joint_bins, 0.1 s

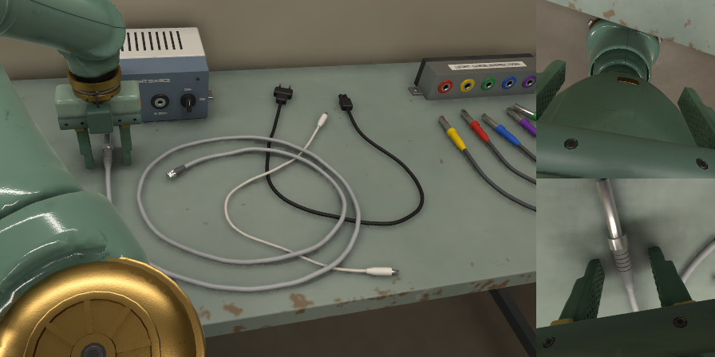R joints 121 -23 141 79 36 68 130, 567 -262 13, -7 -1 -100, -7 -100 1, 45. L joints 149 20 -94 123 164 -94 124, 283 37 271, 0 0 -100, 0 -100 0, 110. Torso joints 266. Camera -55 -260 572, 66 -29 -70, -30 -95 10

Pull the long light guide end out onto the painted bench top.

131 127 127 129 127 131 127 103 128 128 128 128 128 128 128 255 128
